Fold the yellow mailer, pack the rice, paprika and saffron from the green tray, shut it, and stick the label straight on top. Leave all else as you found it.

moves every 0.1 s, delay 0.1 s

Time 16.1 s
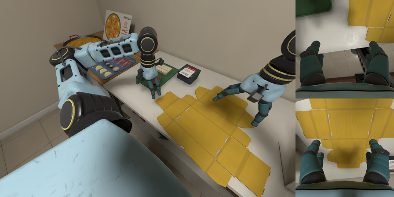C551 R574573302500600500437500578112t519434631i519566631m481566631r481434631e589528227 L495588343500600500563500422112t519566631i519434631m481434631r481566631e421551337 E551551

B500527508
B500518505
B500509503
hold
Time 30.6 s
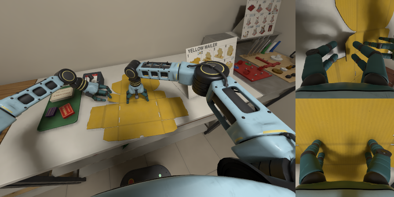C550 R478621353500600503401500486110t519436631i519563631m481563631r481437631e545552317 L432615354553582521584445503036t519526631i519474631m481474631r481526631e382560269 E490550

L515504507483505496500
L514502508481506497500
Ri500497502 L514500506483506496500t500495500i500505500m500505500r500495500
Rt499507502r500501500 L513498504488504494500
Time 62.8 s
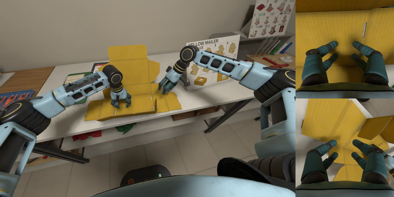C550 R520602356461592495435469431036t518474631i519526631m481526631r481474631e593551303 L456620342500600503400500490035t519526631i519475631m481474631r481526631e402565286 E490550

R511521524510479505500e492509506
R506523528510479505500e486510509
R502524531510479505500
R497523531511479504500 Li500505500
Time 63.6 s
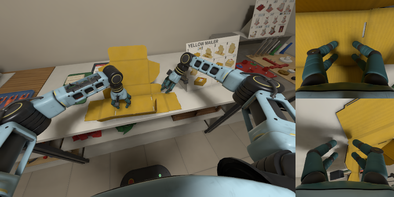C550 R521617373453588493481482403036t518474631i519526631m481526631r481474631e581560309 L456620342499600503400499490033t519525632i519476631m481474631r481526631e402565286 E490550

R480498475495513496500e510494496 Li500502500
R489497469492519495500e517490493
R492497467490521495500 Li500501501
R491497468490521494500 Lt501502501
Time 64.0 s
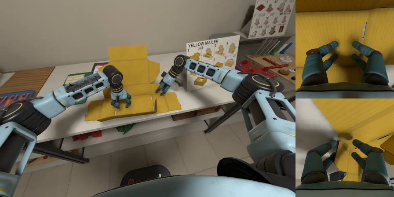C550 R515616367456590495469479407036t518474631i519526631m481526631r481474631e584558308 L456620342499600503401499490033t518525631i519476630m481474631r481526631e403565286 E490550

R488497468490521493500 Li500500501
R482497469491521492500
R477497470492521491500r500502500 Lt501502502i500499502
R471497471493520490500r500503500 Li500498502
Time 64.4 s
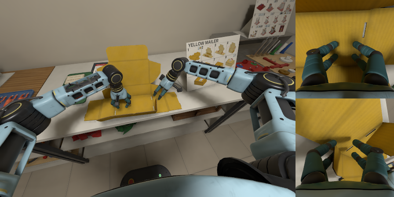C550 R512615356462592496445473421036t518474631i519526631m481526631r481472631e588554306 L456620342499600503401500490033t519526631i519477630m481474631r481526631e402565286 E490550

R466498474494520489500r500504500
R462500481495520489500r500505499 Li500497501
R460501489495521489500e459491519
R458504499496521490500 Li500496501
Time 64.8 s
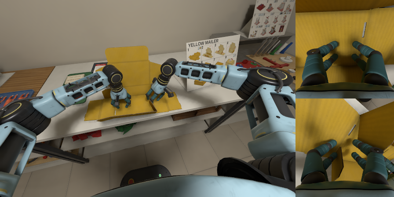C550 R502614347472596497425476439036t518474631i519526631m481526631r481472632e582552310 L456620342499600503400500490032t519525631i519477631m481474631r481526631e402565286 E490550

R458506508496521492500r500504499
R460509518497520494500 Li500495502
R465511524497517497500
R476509519499512499500r500502500 Lt500504501i500495502
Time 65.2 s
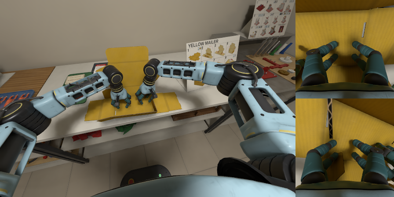C550 R488617349482598497410482460036t518474631i519526631m481526631r481475631e565551316 L456620342499600503400499490033t519525631i519476631m481474631r481526631e403565286 E490550

R489503509
R504487497500503502500 Li500495502
R516473488499503503500r500500501 Lt501505502i500494502
R524462485499505504500r500499501e536480494
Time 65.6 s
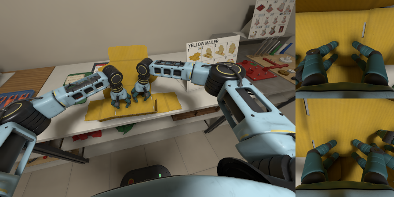C550 R484616353482598498406482471036t518474631i519526631m481526631r481477631e561551316 L457620342500600503401500490033t518525631i519476631m481474631r481526631e403565286 E490550

R528459484498508504500 Lt501506502i500493502
R530457488496511505500r500498500
R529460491495512505500
R521471494496509503500 Li500492502
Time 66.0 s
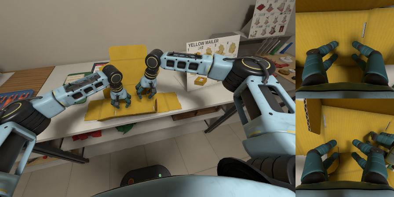C550 R493602348476597498405476481036t518474631i519526631m481526631r481475631e575544313 L456620342500600503400500490033t519525631i519476631m481474631r481526631e403565286 E490550

R512485497 Lt501506502
Lt501507502i500491502
hold
Li500490502
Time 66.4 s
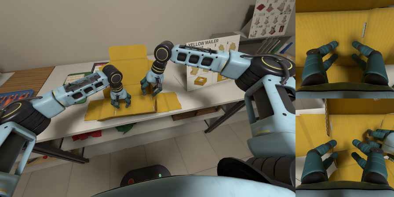C550 R497597347474597497404474487036t518474631i519526631m481526631r481474631e578543312 L456620342500600503400500490033t519525631i519476631m481474631r481526631e402565286 E490550

hold
Li500489502
Lt500508502
hold
Li500488502
hold
Li500487502
Lt501509502
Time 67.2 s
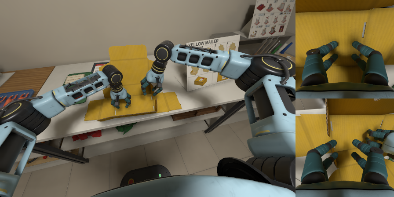C550 R497597347475597497404474487036t518474631i519526631m481526631r481474631e578543312 L456620342499600503401500490033t519525631i519476631m481474631r481526631e403565286 E490550

hold
Li500486502
R497501501501500497500 L498503498501499500500
R491502502503500490500 L497487499501498500500t501510502i500485502
R486503502505500484500 L494470497i500486502
R482502501506501480500 L490454493501498500500t500501500i500497501
R482511498505501483500 L486449485501497500500t499494499i500508499e483477493
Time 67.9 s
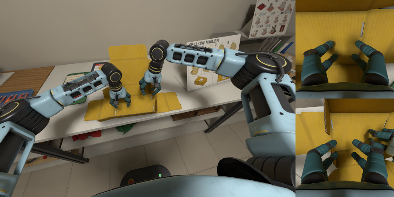C550 R495597347486599499402486487036t518474631i519526631m481526631r481474631e569540313 L455614341499600503401500488055t519534633i519463633m481474631r481526631e401562285 E490550

R481526495504500489500 L481452477500496499500t499492498i500511498
R485543495502500494500 L479463474499492498500
R491553496e485521504 L480479476498486497500i500505499
R496551498e492520502 L483491478497481496500
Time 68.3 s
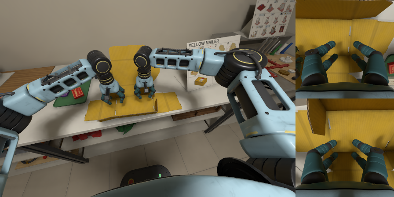C550 R489607347500600503401500487036t518474631i519526631m481526631r481474631e559544316 L449600334501600504402501482038t519527631i519472631m481474631r481526631e393557280 E490550

R500540498 L485498480497478495500
R500527499 L486500480497477495500
R500519499 L486500480497476495500
R501514499 L486500480497476495500
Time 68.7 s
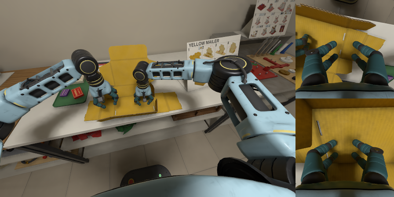C550 R489619346500600503401501487036t518474631i519526631m481526631r481474631e558548316 L445598328505600502408505461036t519526631i519474631m481474631r481526631e387558275 E490550

L486501481497476495500
L485502482497477495500
Rt501501501i500502501 L485501482497477495500
L486501481497477495500
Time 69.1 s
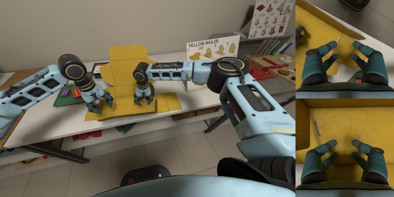C550 R488620347500600503401500487035t518473630i519525630m481526631r481474631e558549317 L440598322511599502423509437036t519526631i519474631m481474631r481526631e381559269 E490550

Ri500502502 L486501482497476495500
L489501485497481495500
Ri500503502m500501500 L493500491498488497500
Rt500502502
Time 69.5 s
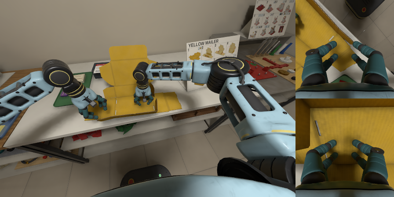C550 R488620347500600503401500486035t519473630i519525630m481526631r481474631e557549317 L435599316516599503444511418036t519526631i519474631m481474631r481526631e376560260 E490550

hold
Ri500503503
hold
Rt501501501i500503502
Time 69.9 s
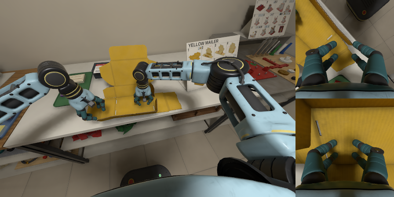C550 R488619347500600502401501487035t518474632i519525631m481526631r481474631e557548317 L434598315517598502448511416036t519526631i519474631m481474631r481526631e375559259 E490550

hold
L501500502
L501501502
Ri500504502
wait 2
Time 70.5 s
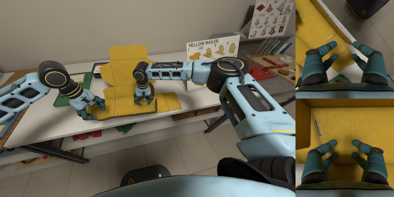C550 R488619347500600502401501486035t519474632i519525631m481526631r481474631e557548317 L434599315517598502447511416036t519526631i519474631m481474631r481526631e375560259 E490550

L501512498e499500497
Rt500501500 L502525496
L501535501
L499538509
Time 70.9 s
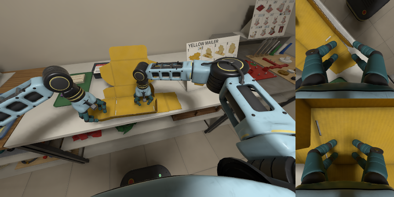C550 R488620347500600502401500486035t518474631i519525631m481526631r481474631e557549317 L435606315517598502447511416036t519526631i519474631m481474631r481526631e374561258 E490550

Ri500505502 L498536518
L499531523500502500500
Rt501501500 L501518532501505500500
L505506539502509500500
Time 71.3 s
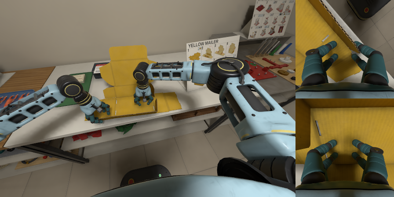C550 R488620347500600502401500487035t518474631i519525631m481526631r481474631e557549317 L434616320517598501446511416036t519526631i519474631m481474631r481526631e376565260 E490550

Ri500506502 L512497543503513501500
L519494542504517501500
L527493537505520501500
L533495531505521501500t500498500
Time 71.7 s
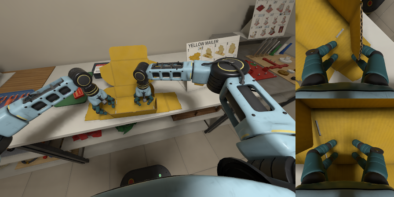C550 R488620347500600502401500486035t519474631i519525631m481526631r481474631e558549317 L438615334517598501434512426037t519527631i519474631m481474631r481526631e384566270 E490550

L538497521505522501500e527497527
L541500512505522500500e524498522
Ri500507503 L542504500505523500500t500498500
Rt500501501 L541507491505522500500t500498500
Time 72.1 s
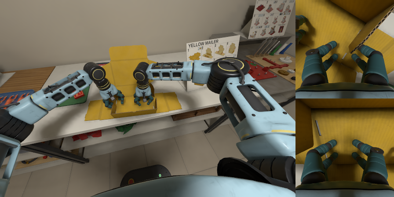C550 R488620347500600502401500486035t519474631i519525631m481526631r481474631e557549317 L451614341517599502417515447037t519527631i519474631m481474631r481526631e393566280 E490550

L538510481504520500500
L533512476503516500500
L522509480502510500500
L509503491501505500500
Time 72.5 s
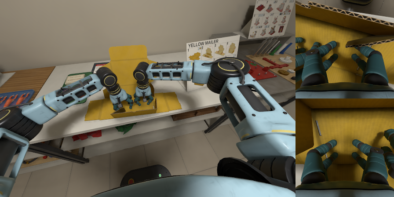C550 R488620347499600502401500487035t518474631i519526631m481526631r481474631e557549317 L464618334517599503407517469035t518525631i519474631m481474631r481526631e397568282 E490550

Rt501501501 L493485506500503498500
L479467517500504496500
L468453520502508495500
Ri500507502 L463449517504513494500t500501500
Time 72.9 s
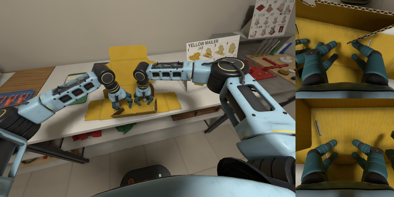C550 R488620347499600502401500486035t519475631i519526631m481526631r481474631e557549317 L461611336520598503406520472035t518525631i519474631m481474631r481526631e396566282 E490550

L462457511505517495500
L462469506506519495500
Rt500500501 L463483503507521496500e481492484
L464493501507522496500
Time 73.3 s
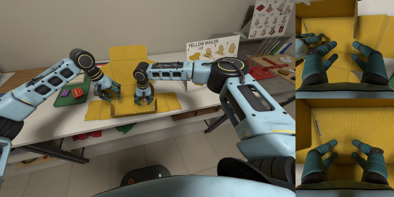C550 R488620347500600502401500486035t519475631i519526631m481526631r481474631e557549317 L448598340527596504404527493036t518526631i519474631m481474631r481526631e390561279 E490550

L464499500507522496500
L465502500507522496500
L467505503508522497500
Rt501499501 L469509505508522497500
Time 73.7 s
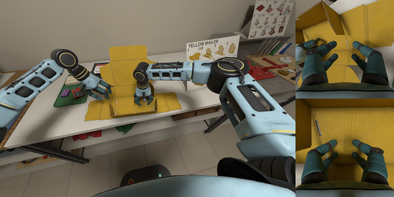C550 R489620347500600502401500486035t518474631i519526631m481526631r481474631e557549317 L435597340533594505408531524036t518526631i519474631m481474631r481526631e383561271 E490550

L472513508509522497500
L473516510509522497500
Ri500508503 L475518511510522497500
L476519513510522497500
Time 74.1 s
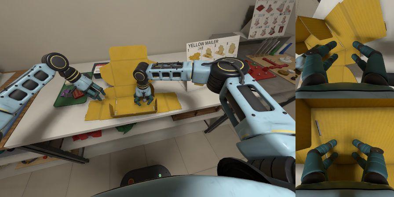C550 R488620347500600502401500486035t519474631i519526631m481526631r481474631e557549317 L426601343538592505417531547036t518526631i519474631m481474631r481526631e382563269 E490550

L478520517510521497500
L482522522511521497500
L486524526511521498500
L489525529511521498500
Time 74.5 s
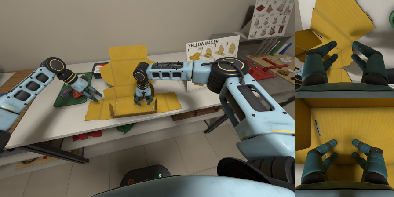C550 R488620347500600502401500486035t519474631i519525631m481526631r481474631e558549317 L419609350544590506436527572036t518526631i519474631m481474631r481526631e385566272 E490550

Ri500509502 L494523530511521499500
L501520528511520500500
Rt500500501 L516514521508514501500
Ri500510502 L530507511504506501500
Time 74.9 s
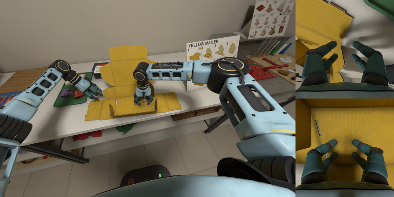C550 R488620347500600502401500486035t519474631i519525631m481526631r481474631e558549317 L417615358547588505454519587036t518526631i519474631m481474631r481526631e392567278 E490550

L532502496499495502500e496503496
L525499482494487502500e483502484
L518497473491481502500
L516497470489479502500
